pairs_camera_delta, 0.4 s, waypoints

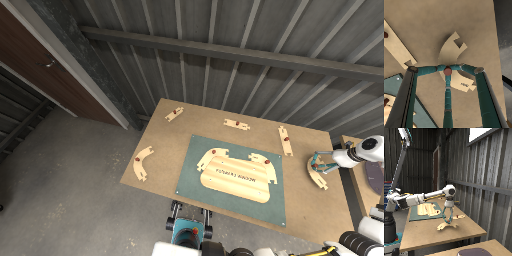R 687 212 726, 1 48 88, 41 80 -44, 11, tips 0 -13 198, 9 6 199, -10 6 198. Base. Camera 1634, -1 -48 -88

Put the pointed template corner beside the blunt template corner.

position x=-64 y=-38 z=-34 rotation rx=+0.0 ry=-2.9 rz=-5.1 grip=-11 thumb thumb_x=+0 thumb_y=+10 thumb_z=-3 index index_x=-14 index_y=-8 index_z=-6 middle middle_x=+15 middle_y=-9 middle_z=-7 | base forward=+0 left=+0 turn_left=+0.0
